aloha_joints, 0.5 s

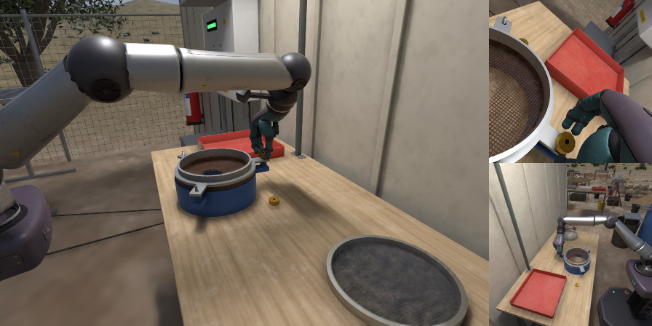R joints 35 61 40 41 2 86 -91, 664 -122 904, 0 -1 -100, 19 98 -1, 33, tips 15 23 124, 24 71 125, 6 70 125, -10 42 59, -22 41 53. Torso joints 556. Base. Camera 243 -674 1162, 50 77 -39, 83 -56 -4
[0.611, 1.067, 0.706, 0.720, 0.034, 1.494, -1.595, 0.34, 0.015, 0.023, 0.124, 0.024, 0.071, 0.125, 0.006, 0.070, 0.125, -0.010, 0.042, 0.059, -0.022, 0.041, 0.053, 0.556, 0.000, 0.000, 0.000]

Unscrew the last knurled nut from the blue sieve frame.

[0.533, 0.625, 0.352, 1.397, 0.127, 0.572, -0.557, 0.36, 0.015, 0.021, 0.124, 0.024, 0.072, 0.125, 0.007, 0.071, 0.125, -0.010, 0.041, 0.064, -0.021, 0.040, 0.058, 0.556, 0.000, 0.000, 0.000]
